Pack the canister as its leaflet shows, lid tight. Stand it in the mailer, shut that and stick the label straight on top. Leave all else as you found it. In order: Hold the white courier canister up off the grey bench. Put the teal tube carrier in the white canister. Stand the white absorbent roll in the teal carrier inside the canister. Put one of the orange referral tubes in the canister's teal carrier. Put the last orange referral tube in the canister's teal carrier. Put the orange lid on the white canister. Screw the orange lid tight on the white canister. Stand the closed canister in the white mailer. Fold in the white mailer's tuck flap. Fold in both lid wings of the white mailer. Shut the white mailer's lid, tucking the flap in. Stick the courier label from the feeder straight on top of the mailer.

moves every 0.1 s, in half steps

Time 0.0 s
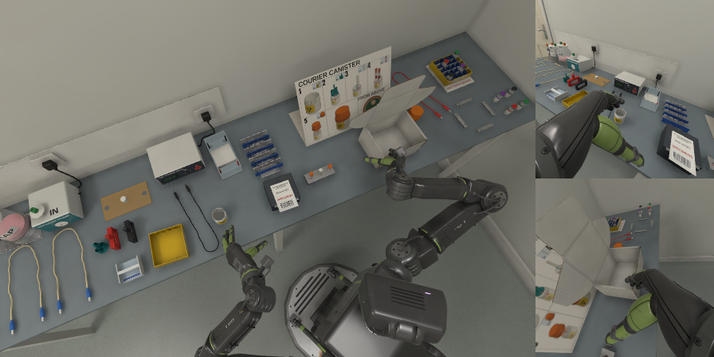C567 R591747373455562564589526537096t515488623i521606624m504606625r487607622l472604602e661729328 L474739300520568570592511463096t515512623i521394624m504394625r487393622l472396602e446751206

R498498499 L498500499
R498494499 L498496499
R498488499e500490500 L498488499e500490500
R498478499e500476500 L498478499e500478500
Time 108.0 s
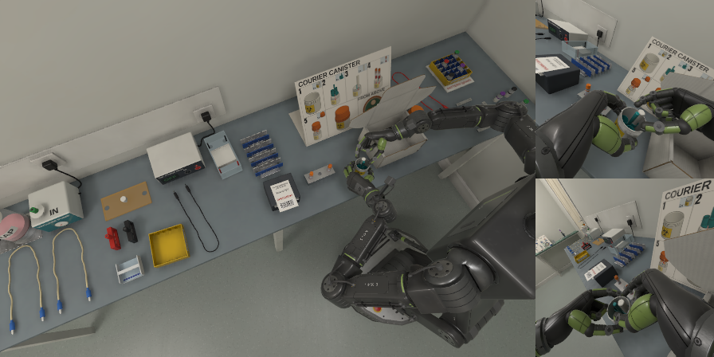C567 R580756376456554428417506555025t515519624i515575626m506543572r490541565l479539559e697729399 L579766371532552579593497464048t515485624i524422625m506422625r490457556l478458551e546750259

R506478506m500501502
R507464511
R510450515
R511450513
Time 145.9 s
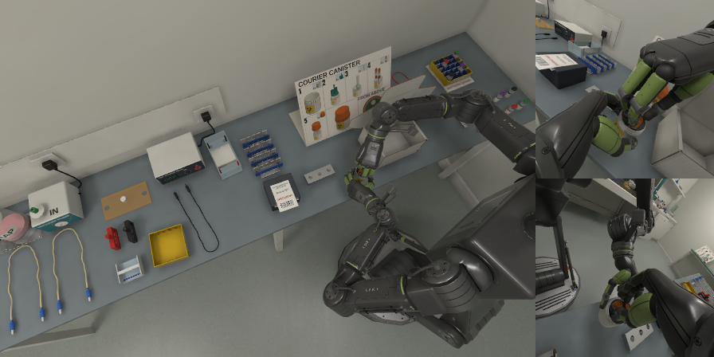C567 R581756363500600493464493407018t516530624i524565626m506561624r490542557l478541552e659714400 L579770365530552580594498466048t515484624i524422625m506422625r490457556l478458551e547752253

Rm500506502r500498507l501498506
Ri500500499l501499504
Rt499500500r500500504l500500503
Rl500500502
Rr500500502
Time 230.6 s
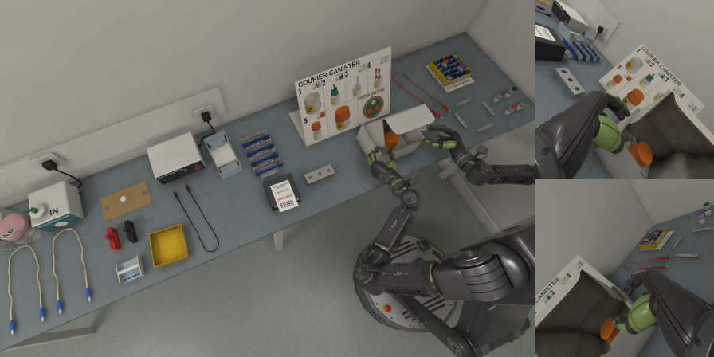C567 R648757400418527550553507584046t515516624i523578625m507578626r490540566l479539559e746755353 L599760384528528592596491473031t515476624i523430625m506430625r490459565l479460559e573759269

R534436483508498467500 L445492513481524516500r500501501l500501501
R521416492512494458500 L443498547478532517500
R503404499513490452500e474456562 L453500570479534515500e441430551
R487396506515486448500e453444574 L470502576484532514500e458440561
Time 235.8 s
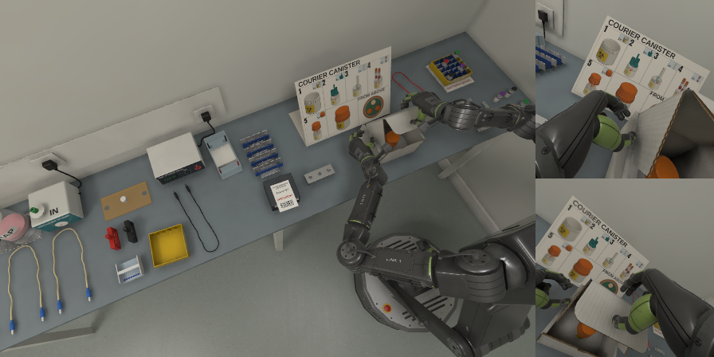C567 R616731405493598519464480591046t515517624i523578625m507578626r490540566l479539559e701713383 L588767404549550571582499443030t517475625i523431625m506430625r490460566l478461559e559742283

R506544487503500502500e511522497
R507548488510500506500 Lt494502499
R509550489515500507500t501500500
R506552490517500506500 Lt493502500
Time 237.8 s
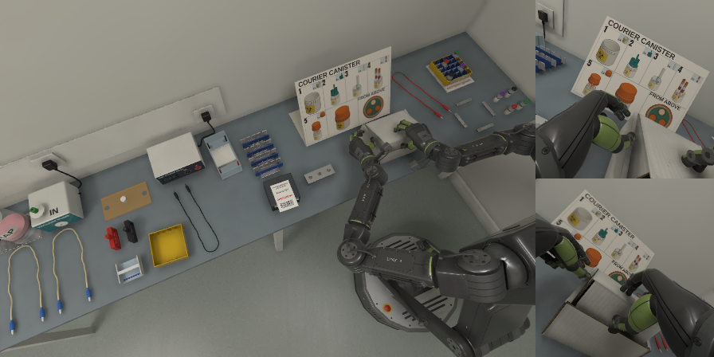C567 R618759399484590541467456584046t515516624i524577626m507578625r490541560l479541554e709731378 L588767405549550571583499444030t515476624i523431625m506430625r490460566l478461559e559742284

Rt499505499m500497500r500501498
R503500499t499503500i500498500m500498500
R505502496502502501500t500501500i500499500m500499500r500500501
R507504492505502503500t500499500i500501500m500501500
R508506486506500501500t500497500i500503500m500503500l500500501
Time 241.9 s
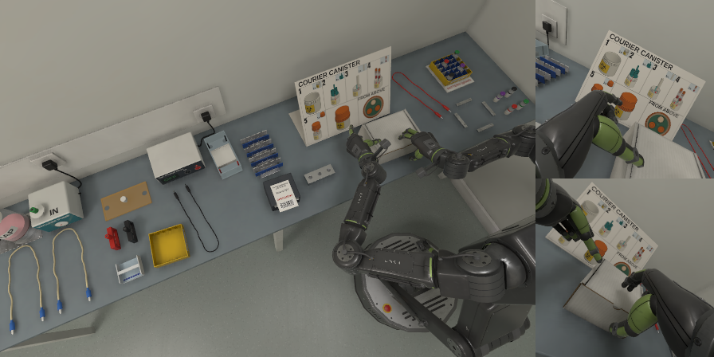C567 R623760388488594531466466588072t515503625i524590626m507590626r490540566l479539560e709732377 L584757403549550571583499444072t515513623i515395623m506456574r490460566l478461559e554736282

hold
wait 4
R508492507495498504500t500509500i499493500m500491500 L494496487498500508500t501490502i500516502
R515486518489496510500t500511500i499490500m500488500 L483496473494498517500t501488502i500519502
R526474534480494518500t500511500i500491500m500488500 L469496458489496530500t500486501i500516501e479470478
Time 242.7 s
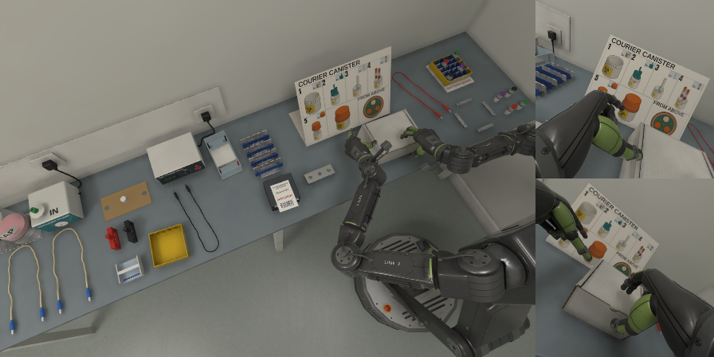C567 R624758391482595526466470589054t515512625i523582626m507580626r490540566l479539560e712732378 L580758399543557570583505444054t516502625i515411625m506456574r490460566l478461559e553735280

R535466547473492526500t500510500i500490500m500487500 L457496444483494539500t500489500i500512500e473460467
R542458558467492531500t500510500i500488500m500487500 L448496431481494547500t500491500i500512500e474458458
R547454566462490535500t500509500i500487500m500487500 L443496424479494553500t500489500i500512500e478460456
R547452569460490539500t500510500i500486500m500494500 L440498421478492555500t500490500i500512500e480462455
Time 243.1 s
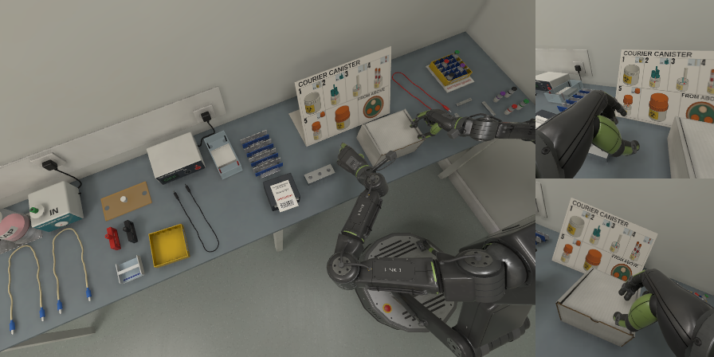C567 R632749403459591499465485593028t515523625i524567626m507564626r490540566l479539560e733728379 L567758383515577562580527446033t515489625i515426625m506456574r490460566l478461559e547726271

R547454566462490540500t500511499i500492499m500494499 L440500421477492554500t500491500i500505500e484464457
R543458561467490536500t500503500i500497499m500497499 L440502421477492554500t500491500i500504500
R536462552471492529500t500504499i500496499m499494499r500500499l500500499 L439502423478492555500t500490500
R525472536478494521500t500503500i500498500m500498500r500500499l500501500 L439502423478492555500t500499499i500505499
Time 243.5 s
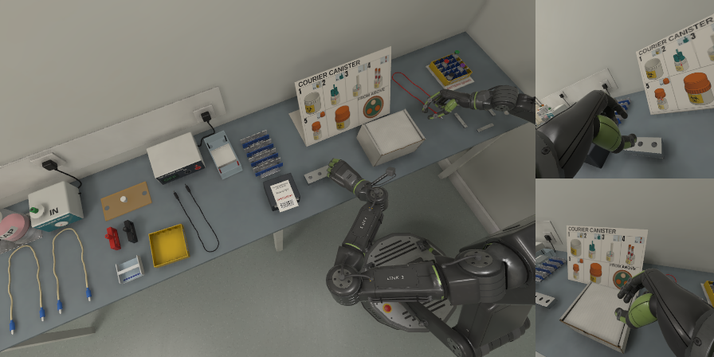C567 R640740415439575476461498592014t515530624i524560625m506559625r490540566l479539559e748724377 L552759366477585547567549445019t515478625i515431626m506456574r490460566l478461559e544719261

R514482523486496515500t500504500r499500500l500500501 L437502422477492554500t500495498i501509498m500500498r500500498l501500498
R508492510493498508500t500499500r500500501l500500501 L437504422477492554500t500497499i500502499m500501500r500499500l501500500
Rt500504499i500497499m500498499r500500499l500500499 L439506423479494553500t500492499i500504499m500500499r500500499l500500499
R502498497t500499500i500501500m499500500r501500500l500500499 L439506423479494553500t500489498i500506498m500500497r500500497l500500498
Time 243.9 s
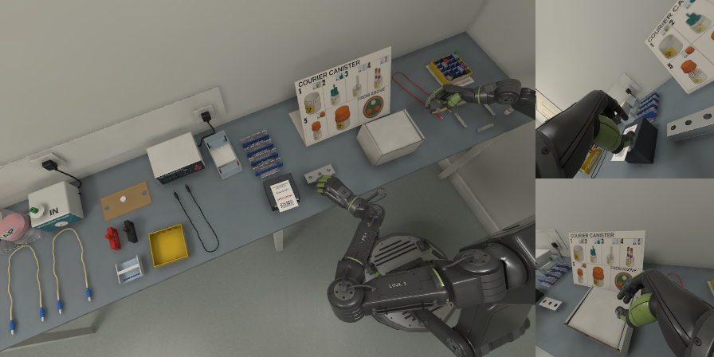C567 R641738417436571471460500592009t515534624i524558625m507558625r490540566l478539559e750723377 L536760348441575532547563438010t515472623i516437624m506457573r490460565l479461558e544713252

Rt500505499i500499499m500498499r500500499 L437506422478492552500t501489498i501508498m500500497
Rt501508498i499497499m500497499r500500498l501500498 L440506429479492550500t499504502i499493502m500500502r500500502l500500502
Rt501512497i499495499m500495498r500500497 L449506438482494545500m500500502r500500502l500500502
Rr500500497l501501497 L463504454487494532500t499508502m500500502r500500502
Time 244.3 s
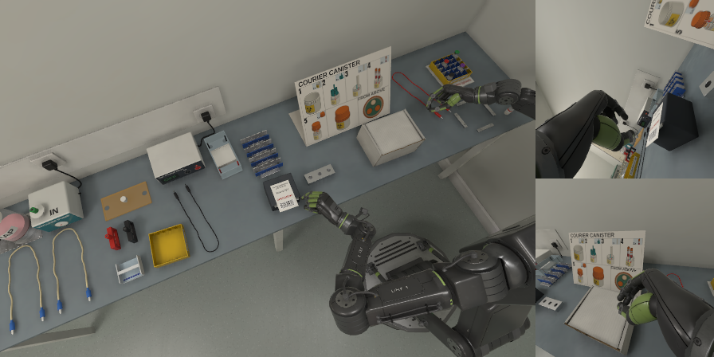C567 R641738417436571472460500592000t516543622i523555624m506554623r490540563l479539557e750723377 L523761333417553518527567431013t515473625i515433625m506457573r490460565l478461559e545710246

Rt499493502i501504501m500504501r500500502l500500502 L476502469492496521500m500500502r500500501l500500501
Rt499491503m500505502r500500502l500500502 L490500485
Ri501504501r500500502l500499502 Lm500500501
Rm500502501r500500501l500500501
hold
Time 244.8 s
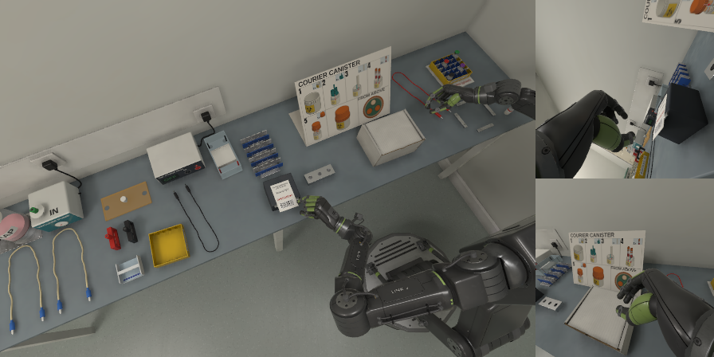C567 R641738417436571472460500592010t515535624i524560625m506559625r490540566l479539559e750723377 L520761330414548516524567429015t515475625i515432625m506457574r490460566l478461560e545709244

L503496499
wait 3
L503498499499500502500
L503500499501500503500
L501508498508498502500
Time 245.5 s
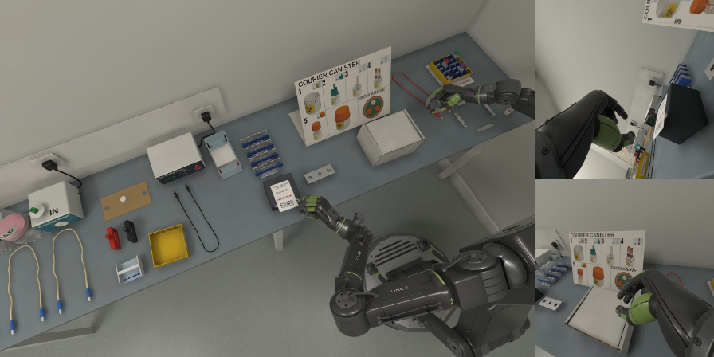C567 R641738417436571472460500592010t515534624i524560625m506559625r490540566l479539559e750723377 L520761330413547516523568430015t515475625i515432625m506457574r490460566l478461560e545710245

L500520500516498505500
L502538501527498509500e505548531
L501550503537498513500
L499552506538500514500
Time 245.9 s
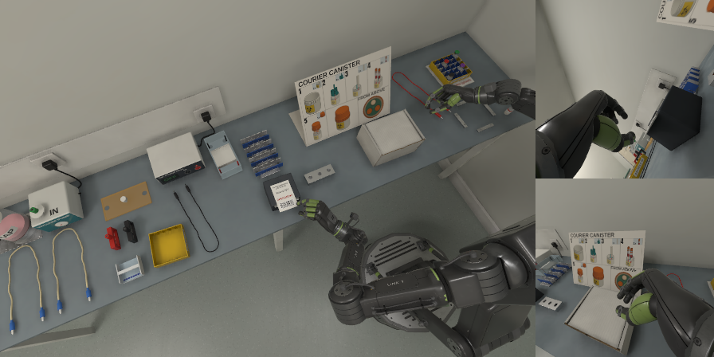C567 R641738417436571472460500592010t515534624i524560625m506559625r490540566l479539559e750723377 L520770331410536525518583447015t515475625i515432625m506457574r490460566l478461560e546720250

L499552506532500513500
L492536509523498509500
L486520515511498505500
L483508516504500500500
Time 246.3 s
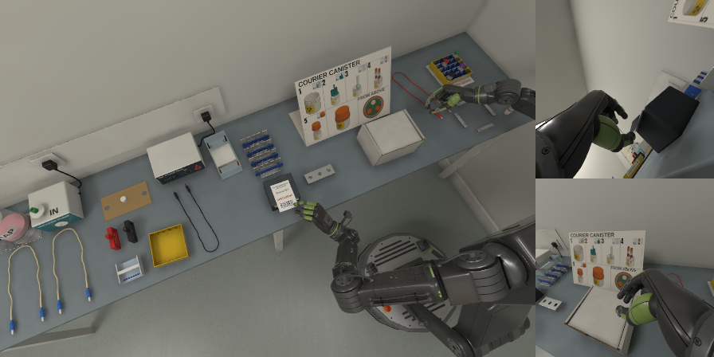C567 R641738417436571472460500592010t515534624i524560625m506559625r490540566l479539559e750723377 L518777334408527529514590460015t515475625i515432625m506457574r490460566l478461560e550731257

L483502513
L487500511
L493498508
hold
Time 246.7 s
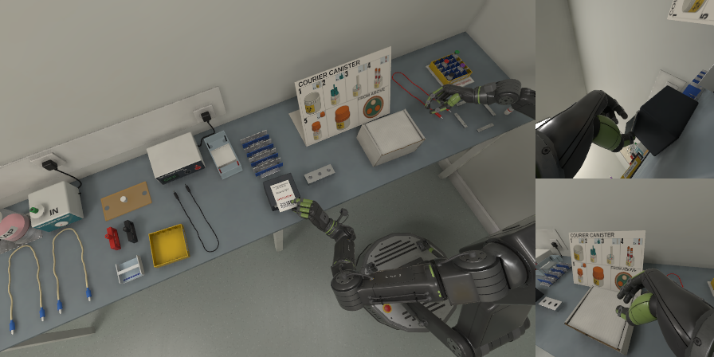C567 R641738417436571472460500592010t515534624i524560625m506559625r490540566l479539559e750723377 L515778337408527529514591460015t515475625i515432625m506457574r490460566l478461560e551732258

hold
hold
L497500501t500494500i500505500
L493502503
Lt500494500i500506500
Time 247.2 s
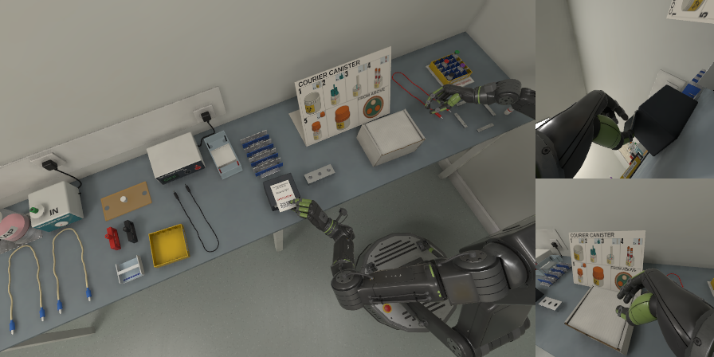C567 R641738417436571472460500592010t515534624i524560625m506559625r490540566l479539559e750723377 L514778337408527529514590460008t515470625i515436626m506457574r490460566l478461560e551733259

L500498500t500495500i500506500
Lt500495500i500506500
Lt500495500i501506500
Lt500495500i501506500
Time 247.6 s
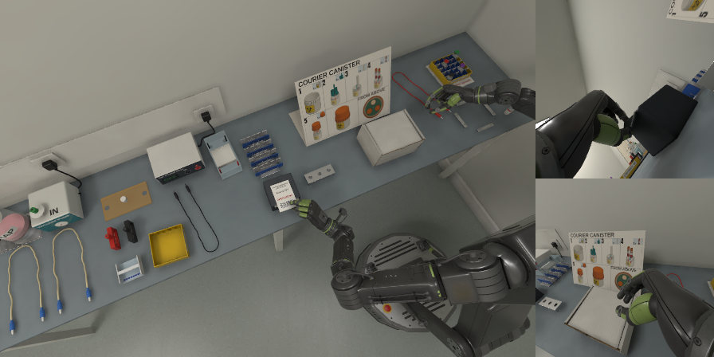C567 R641738417436571472460500592010t515534624i524560625m506559625r490540566l479539559e750723377 L514778337408527529514590460000t515464625i516443626m506457574r490460566l478461560e551733259

Lt500495500i501506500
Lt500494500i501506500
Lt500498499i500504499
Lt501494497i501508497m500500498r500500499l501500499
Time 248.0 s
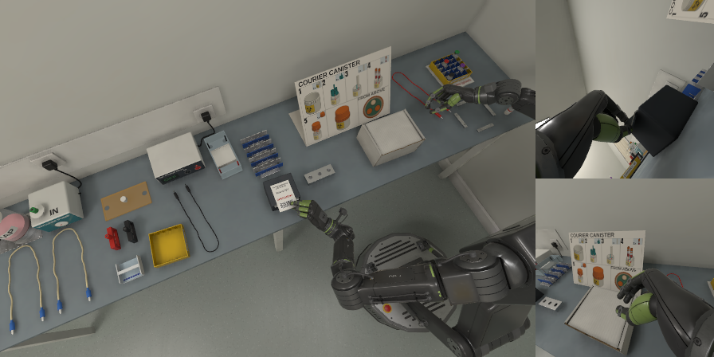C567 R641738417436571472460500592010t515534624i524560625m506559625r490540566l479539559e750723377 L514778337408527529514591460000t515461625i516445626m506457574r490460566l478461560e551733259

Lt501490496i502512496m500500497r500500497l501500497
Lt501489496i502513495m500500497
Lm500500497r500500497l501500497
Lm500500497r500500497l501499497
L503494499m500500497r500500497
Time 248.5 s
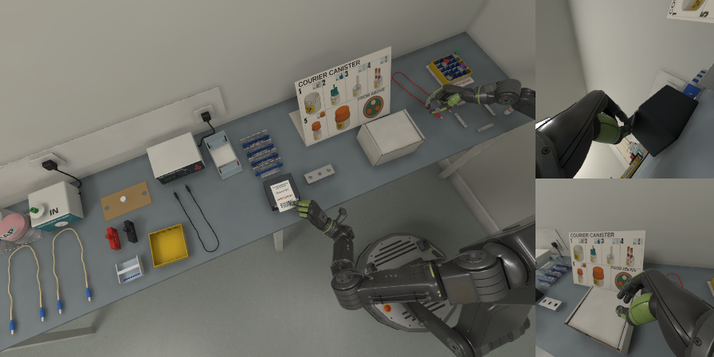C567 R641738417436571472460500592010t515534624i524560625m506559625r490540566l479539559e750723377 L514778337408527529514591460000t515460624i516447626m506457570r490460562l479461555e551733259

L502488501m500500497r500500497l500500498
L502478501m500500497r500500497l500500498
L501468503t501492497i502510496m500500497l500500498
L501454503t500494498i501508497m500500497r499499498l500499498
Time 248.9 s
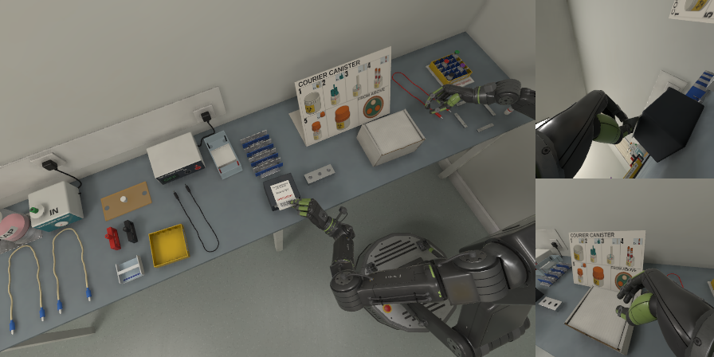C567 R641738417436571472460500592010t515534624i524560625m506559625r490540566l479539559e750723377 L513774338408527529514590460000t515459624i517448625m506457566r491460558l479460553e550730258

L502442501t500495499i501506498
L504438500t500496499i501505499m500499499r500498499l500499500
L503440499t501497499i501504499m500499501r500498500
L502452501r500499501l500500501
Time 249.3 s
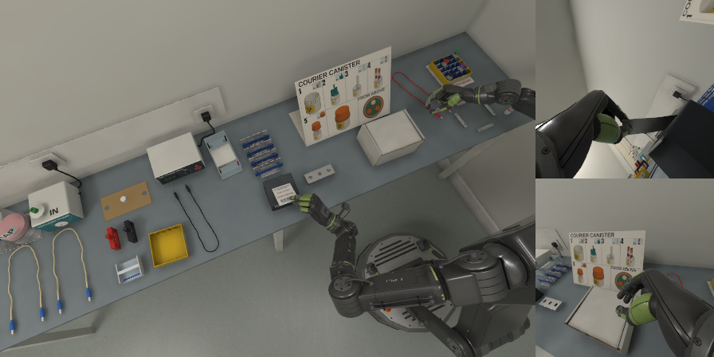C567 R641738417436571472460500592010t515534624i524560625m506559625r490540566l479539559e750723377 L513762338408527529514590460000t515459624i517448626m506456564r490458557l479459552e547723254

L502468501m500500502r500500502l500500502
L503482499
L501492498
L501498498502500501500
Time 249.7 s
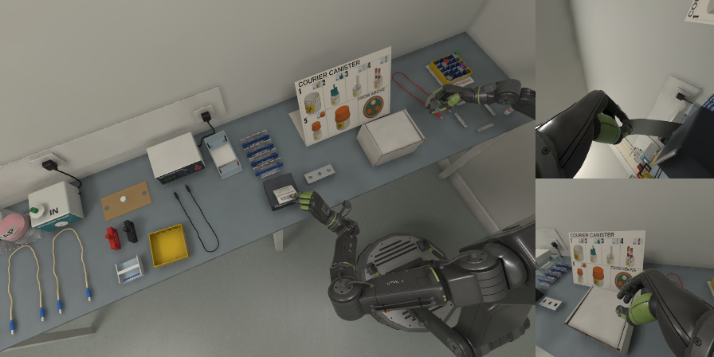C567 R641738417436571472460500592010t515534624i524560625m506559625r490540566l479539559e750723377 L513758338408527529514590460000t515460624i517448626m506456566r490458559l478459554e546721253

hold
R499500497 L503496499
R491508495 L506486501
R481522489 L512476507502502501500
